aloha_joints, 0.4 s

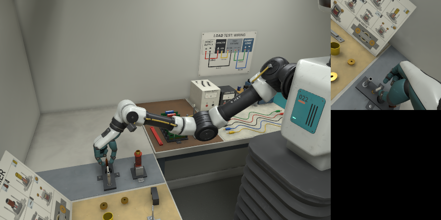R joints 36 21 75 29 -75 -9, 605 -364 92, -1 8 -100, 100 10 0, 9, tips 15 29 125, 15 63 125, 6 44 75, -10 40 67, -21 39 60. Torso joints 420. Base. Camera 679 419 705, -33 -83 -45, -93 36 3
[0.621, 0.371, 1.305, 0.509, -1.312, -0.163, 0.10, 0.015, 0.029, 0.125, 0.015, 0.063, 0.125, 0.006, 0.044, 0.075, -0.010, 0.040, 0.067, -0.021, 0.039, 0.060, 0.420, 0.000, 0.000, 0.000]

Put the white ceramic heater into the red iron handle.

[0.600, 0.358, 1.253, 0.507, -1.244, -0.189, 0.10, 0.015, 0.029, 0.125, 0.015, 0.064, 0.125, 0.006, 0.043, 0.075, -0.010, 0.040, 0.067, -0.021, 0.039, 0.059, 0.420, 0.000, 0.000, 0.000]
